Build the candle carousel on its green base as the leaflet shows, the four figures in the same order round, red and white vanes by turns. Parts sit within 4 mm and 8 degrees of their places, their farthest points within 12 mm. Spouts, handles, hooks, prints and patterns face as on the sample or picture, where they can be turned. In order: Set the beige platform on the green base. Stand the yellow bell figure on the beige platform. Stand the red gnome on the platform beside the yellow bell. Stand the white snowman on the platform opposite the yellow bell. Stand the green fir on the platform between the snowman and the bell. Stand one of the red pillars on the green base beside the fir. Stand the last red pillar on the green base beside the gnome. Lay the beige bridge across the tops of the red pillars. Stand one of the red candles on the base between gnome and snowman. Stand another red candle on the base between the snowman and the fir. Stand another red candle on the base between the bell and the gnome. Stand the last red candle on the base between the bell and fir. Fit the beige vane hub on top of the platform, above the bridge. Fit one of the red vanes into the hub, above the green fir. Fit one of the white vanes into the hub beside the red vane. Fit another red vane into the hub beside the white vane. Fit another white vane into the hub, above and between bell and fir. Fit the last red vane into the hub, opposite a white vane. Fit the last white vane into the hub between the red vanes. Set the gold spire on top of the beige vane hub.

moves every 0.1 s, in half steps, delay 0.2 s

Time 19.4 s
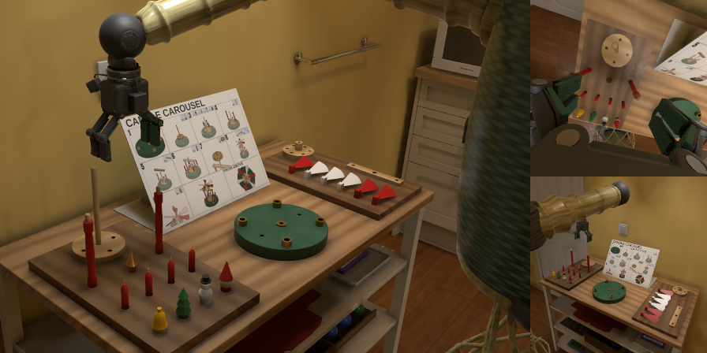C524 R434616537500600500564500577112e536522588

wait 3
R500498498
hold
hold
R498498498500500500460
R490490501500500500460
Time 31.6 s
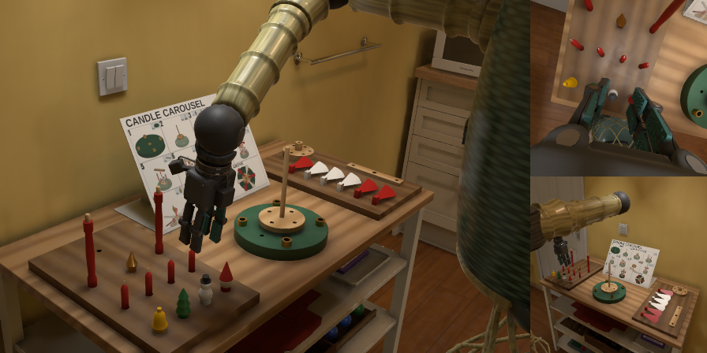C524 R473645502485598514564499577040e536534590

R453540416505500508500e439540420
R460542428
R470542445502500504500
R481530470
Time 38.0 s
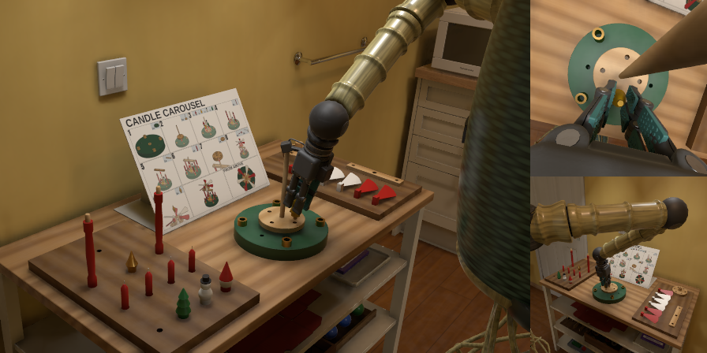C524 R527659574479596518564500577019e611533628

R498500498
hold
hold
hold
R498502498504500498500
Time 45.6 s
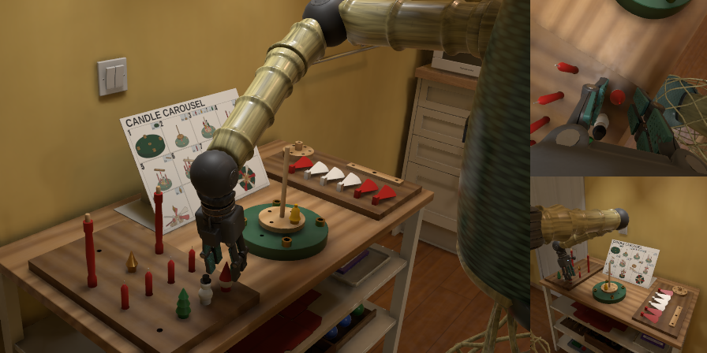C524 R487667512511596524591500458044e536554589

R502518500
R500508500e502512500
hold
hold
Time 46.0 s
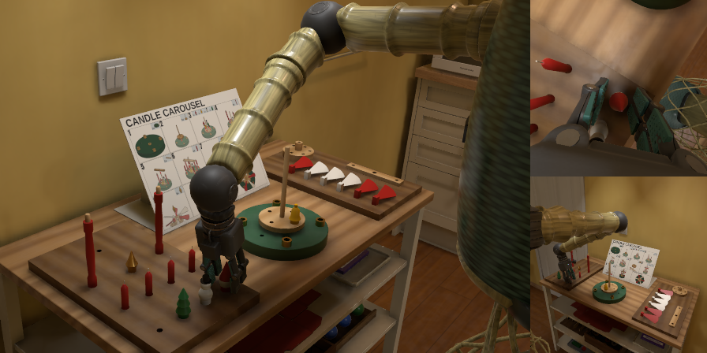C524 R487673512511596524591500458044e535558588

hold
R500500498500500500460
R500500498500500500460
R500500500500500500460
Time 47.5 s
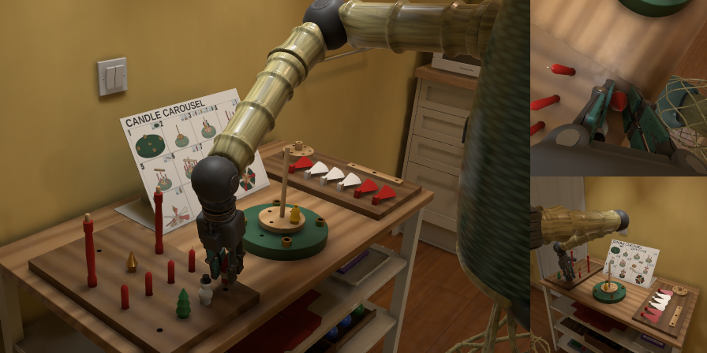C524 R488667514511596524591500458025e537555591

R540478600500512498500
R539482603502512498500
R540486600502512498500e586484557
R541486602500512500500
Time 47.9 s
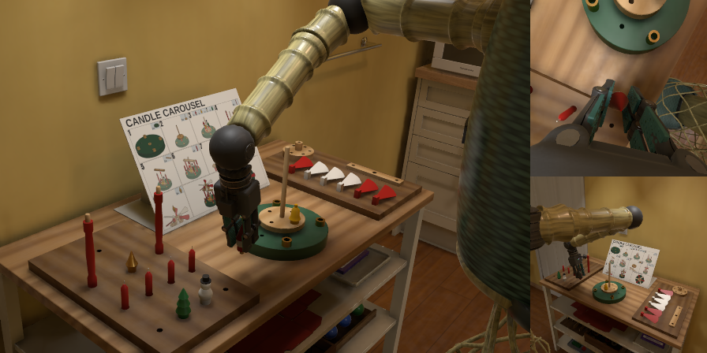C524 R496659534512597522587500450025e553548605

R541490604500514500500
R540492600502512500500
R535498589502510500500e576496532
R527506572502510498500
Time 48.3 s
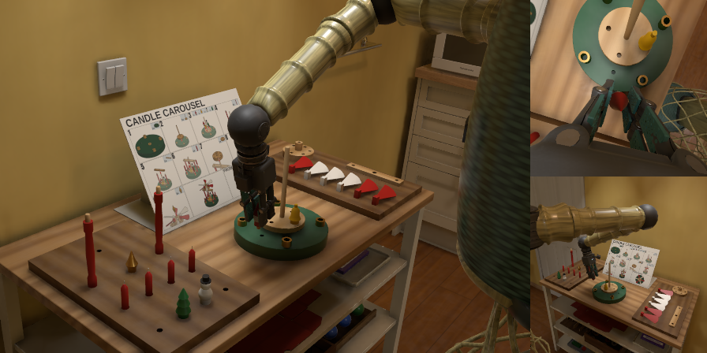C524 R505657557515597521581500442025e573544617

R518518542
R506522516500502500500
R500516502
R500508498
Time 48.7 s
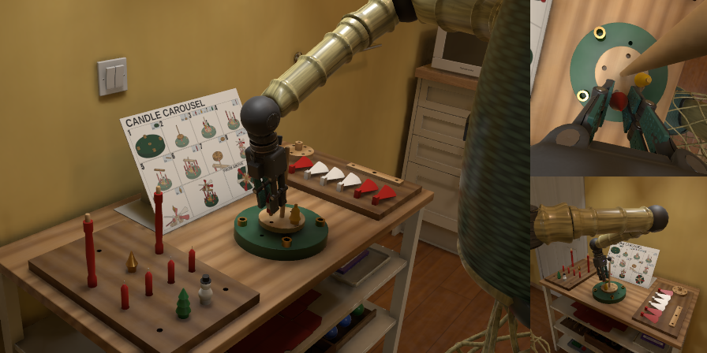C524 R511658572517596520577500436025e585544622

hold
R500502498
hold
hold
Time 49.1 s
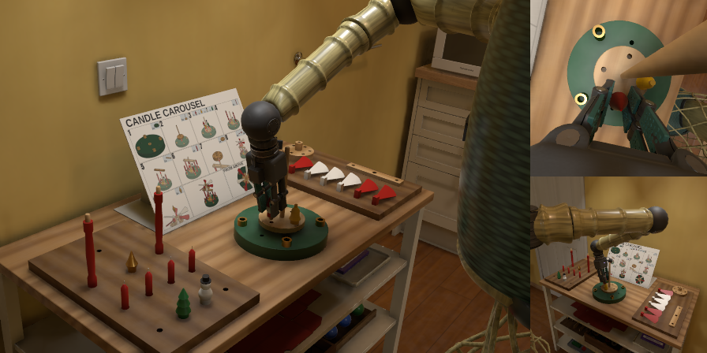C524 R511661573517597520577500436025e585545622

hold
R500504500502500500500
R500510500
R500512500502500500500
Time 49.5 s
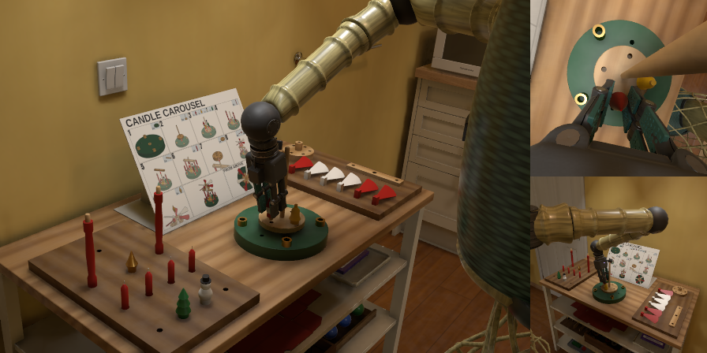C524 R511661573517597520577500436025e585545622

R500512500
R502510502
R502506502
R500504500
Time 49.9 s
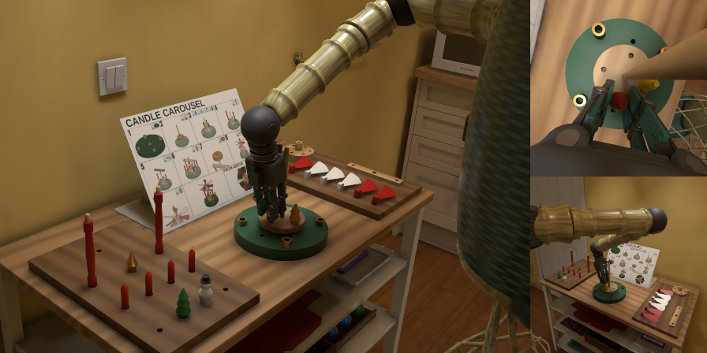C524 R511663573517596521577500436025e584546622

hold
hold
hold
R500510498504500498500
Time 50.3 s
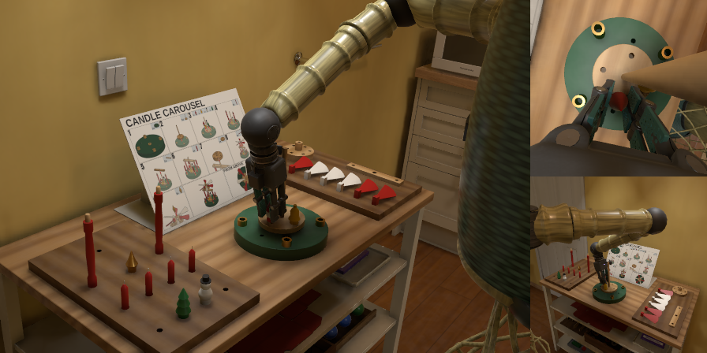C524 R511664573517596521577500436025e584546621

R498516498506500495500
R498520498
R500520500502500500500
R502516502
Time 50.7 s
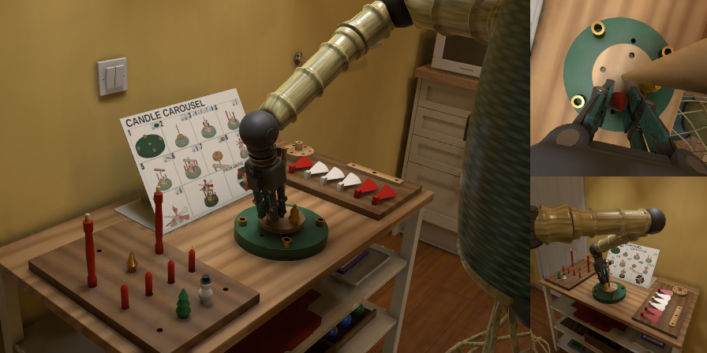C524 R511665573519595523577501436025e581547620

hold
R504506502496498502500
R506498503494494505500
hold
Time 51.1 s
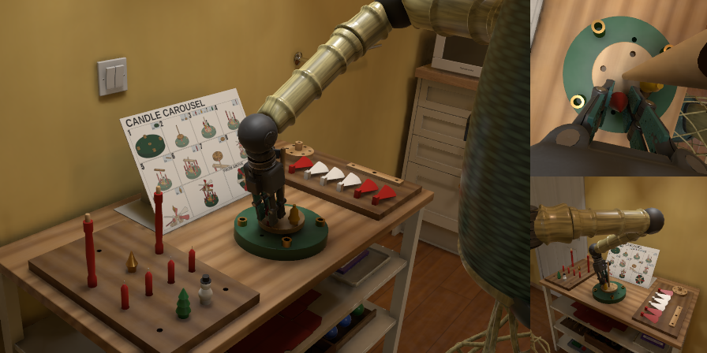C524 R511666572518595524577501436025e580547620

R504498502498498500500
hold
R500500500
hold
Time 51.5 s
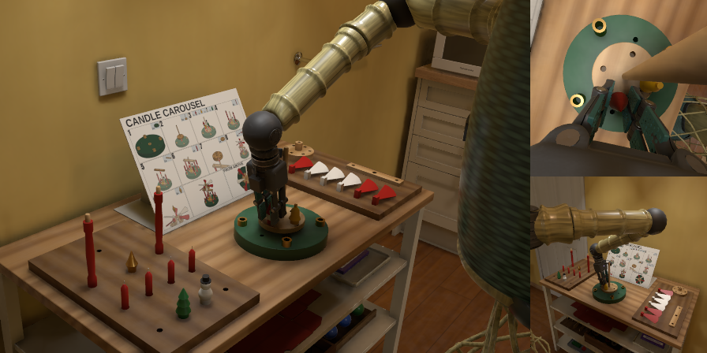C524 R511666573515596522579501439025e584547621

hold
R500500500500500500510
hold
hold
hold
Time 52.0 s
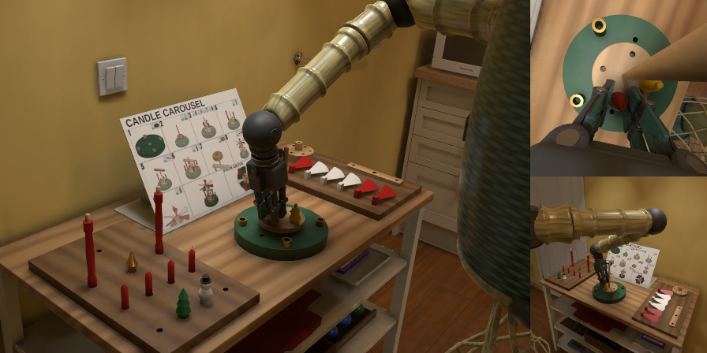C524 R511666573516596521579501439025e584546621

hold
hold
R498484496
R495466494e504490502
R488440485500502500500
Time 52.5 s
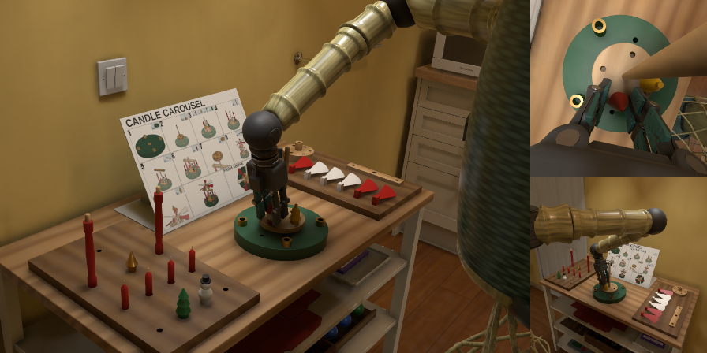C524 R512665573516596522579501439035e584547621

R483424474500504500500
R467432451500508500500
R454456426500510498500e437490474
R451480411500510498500e420504464
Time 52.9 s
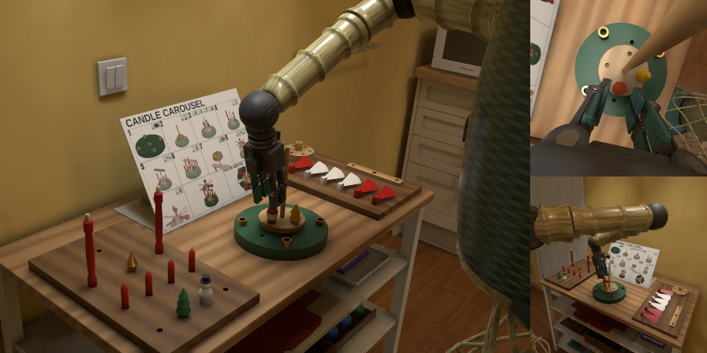C524 R508652569516596521578501437035e584541622

R452494404500510500500e418512460
R456502404500510500500e415512454
R460504404500510500500
R460508402500510500500e422518450
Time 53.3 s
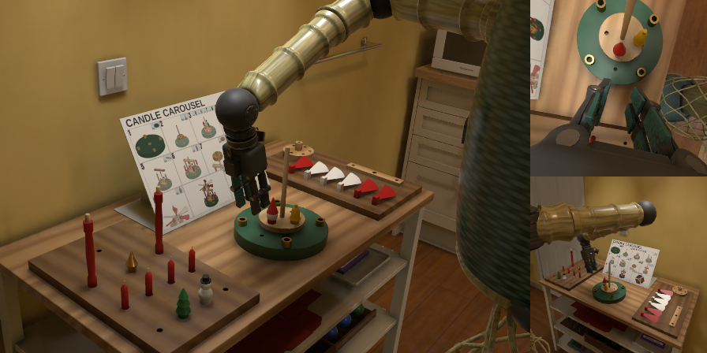C524 R498648549518596520572501431035e568541615

R458508402500510502500e426522447
R460510400498510502500e428524443
R460510402498510500500e429524439
R460512404500510500500e431526435
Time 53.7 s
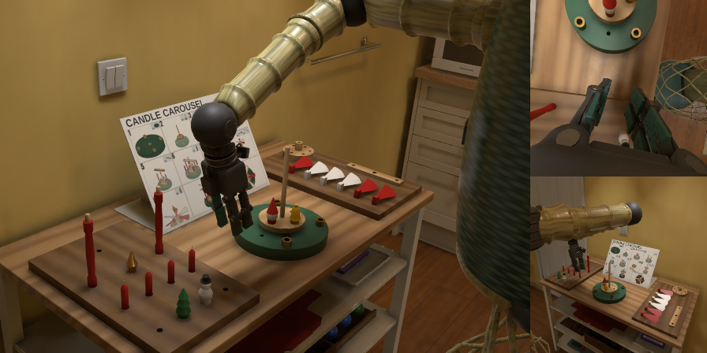C524 R488650528519596519567501426035e550545603

R460516408500508502500
R468522419498508502500
R476522438498508500500
R486522465
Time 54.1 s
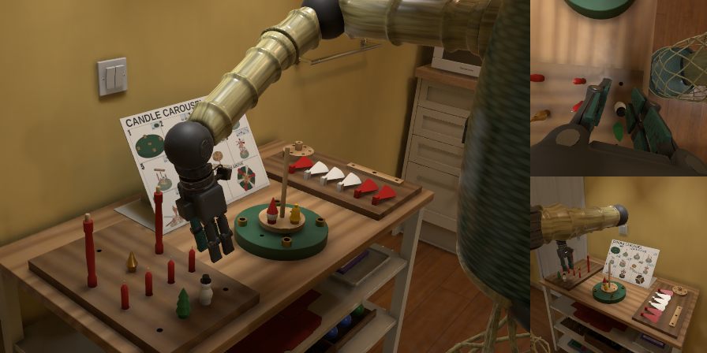C524 R480653507520596517561501421035e535550588

R494520483
R497512494500500502500
hold
hold
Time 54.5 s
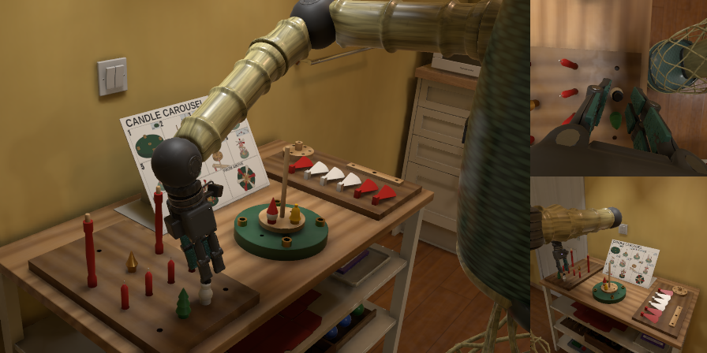C524 R477658500521596516559501419035e529554581

hold
R500498502
hold
R502498502
hold
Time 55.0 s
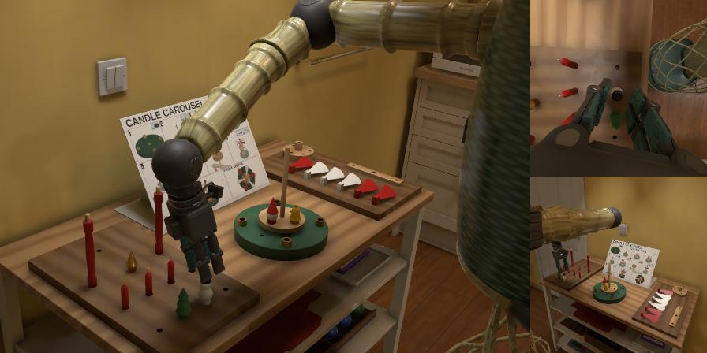C524 R477658501520597516559501419035e528554581

hold
hold
R500510500500500500509
R502524500
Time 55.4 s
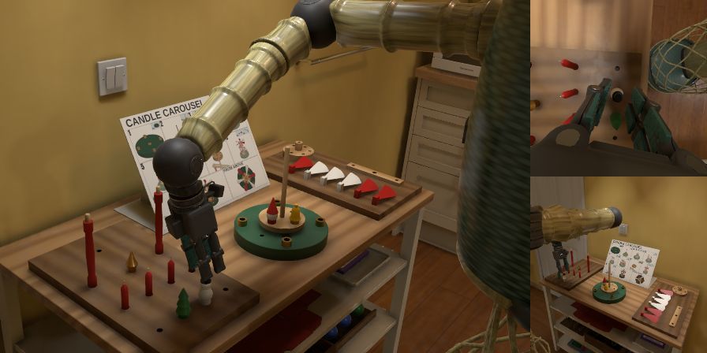C524 R477657501520597516559501419035e529554581

R502544500
R500556500498502500500e501540494
R502554500
R500542500
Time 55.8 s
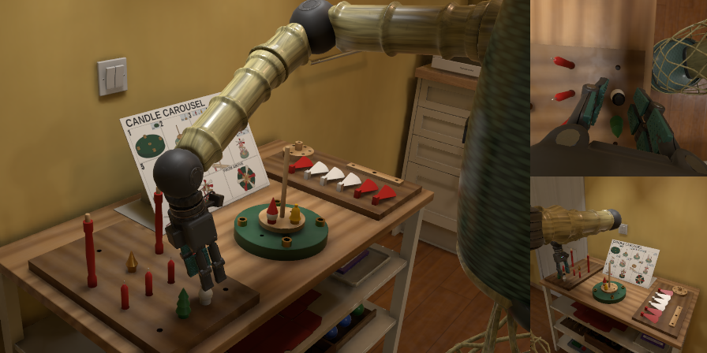C524 R477664501521597516559501419044e528557580

R502528498
R500516498
R500508500
hold
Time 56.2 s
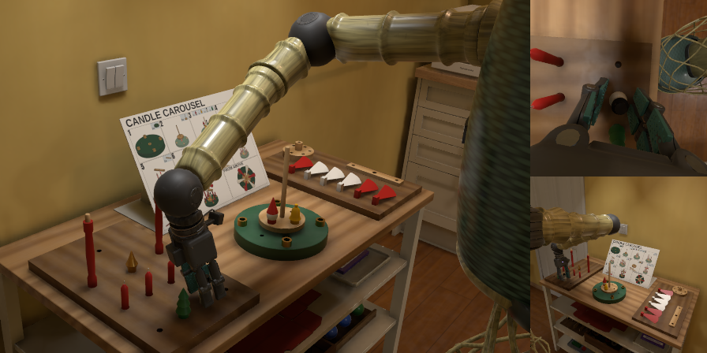C524 R477673501521597515558500419044e528563579

hold
hold
hold
hold
R500500498
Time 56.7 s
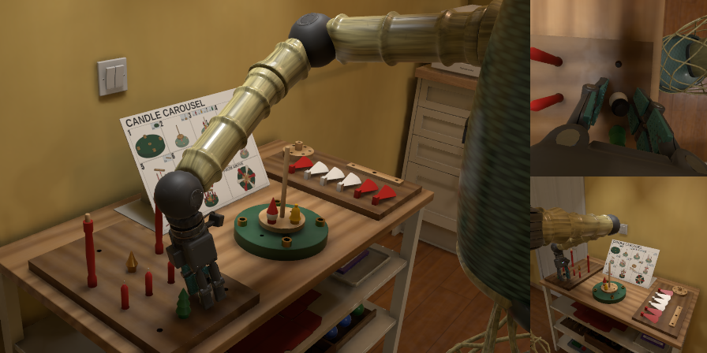C524 R477673501520597515558500419044e528564579

hold
R500500498
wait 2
R500500500500500500460
R500500500500500500460
R500500498500500500460
R500500498500500500473
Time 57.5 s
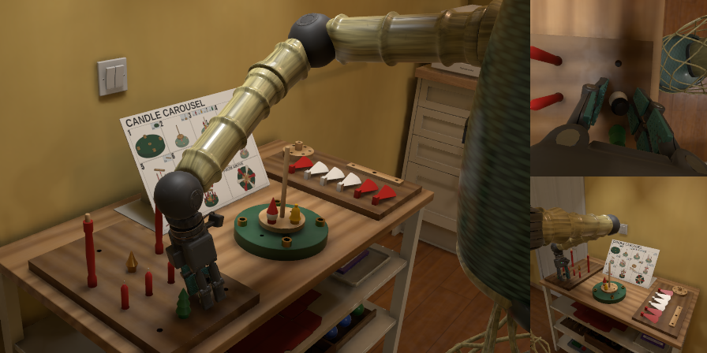C524 R477674501520597515558500419043e528564579

hold
hold
R500486500
R500470504
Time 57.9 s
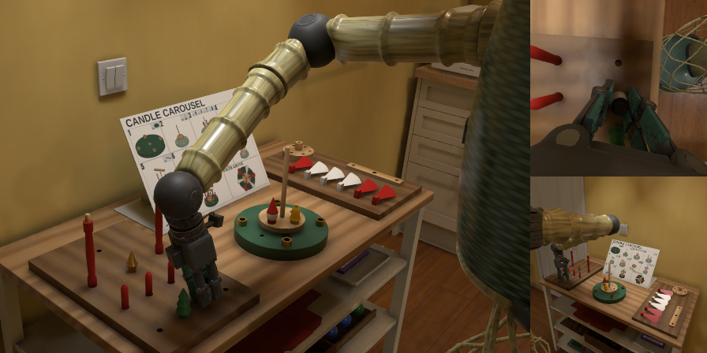C524 R477674500520597515558500419026e528564579

R506454523500510500500
R513448549500522500500
R520458574500530500500e553480563
R524470592500534498500
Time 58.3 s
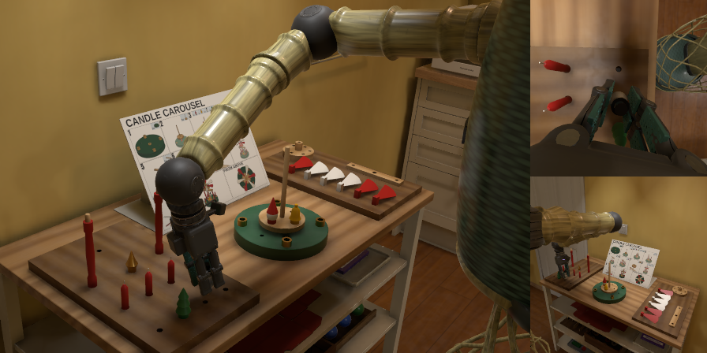C524 R478666504521597514554501416026e530560581

R526480600500536498500
R524480600500538500500
R526482600500538500500e577486564
R527484602500536500500e581492560
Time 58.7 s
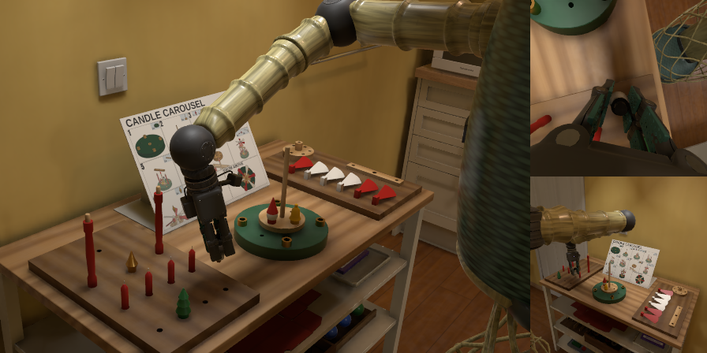C524 R483660524524597508531500405026e543555596

R527486602500536498500e578488554
R526484600502536498500e575484549
R524484600502536500500e577490544
R524484600500538500500e581492542
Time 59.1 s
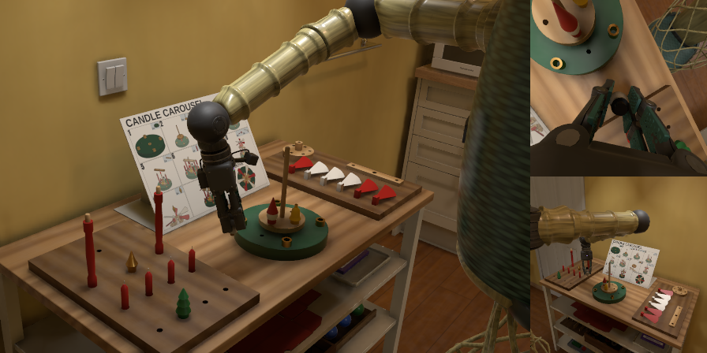C524 R489657546525597500503500400026e561552610

R528486600500538500500
R528488600500536500500
R528486600502536500500
R532490597502536500500
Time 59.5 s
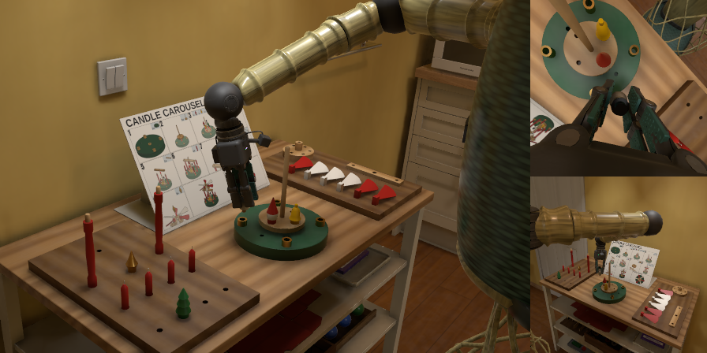C524 R495653569524597493474500403026e579550619

R543498582500536500500e579502524
R553512561500534500500
R549530523502530500500
R535540488502524500500
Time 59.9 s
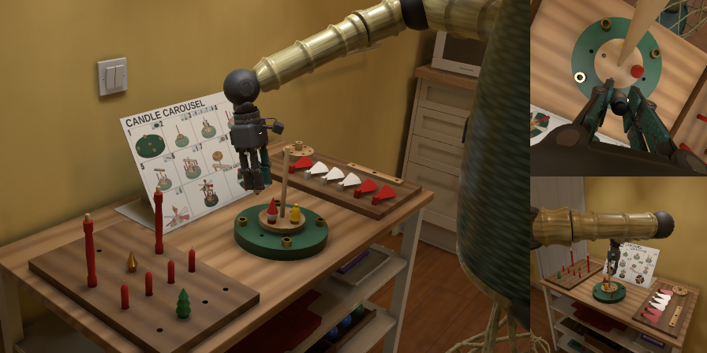C524 R504652588521597487449500414026e595548625

R518536480502514500500
R505524489500506500500
R500514496
R500508500
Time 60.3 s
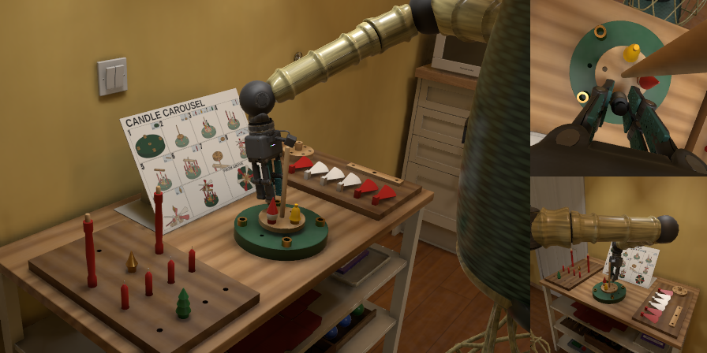C524 R510660588519597485436500423026e603551627

hold
R500500498
R498500496
hold
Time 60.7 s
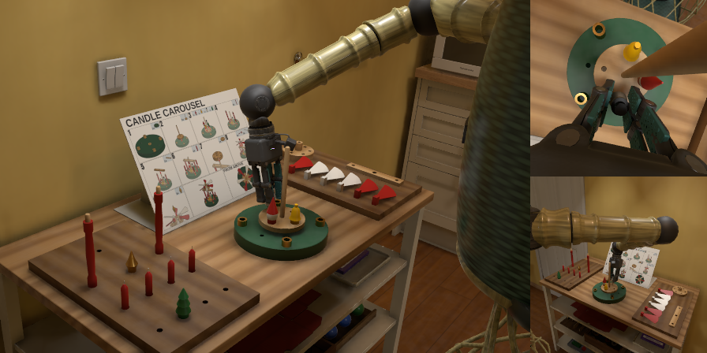C524 R510662588519597484436500423026e603552627

hold
hold
R502502498500500498500
R504504496498500498500
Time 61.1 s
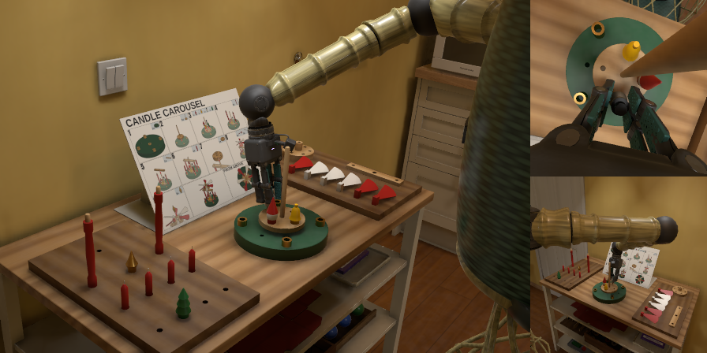C524 R510662588519597484436500423026e602552627

R502506496
R502506498
R500508500
R500508500
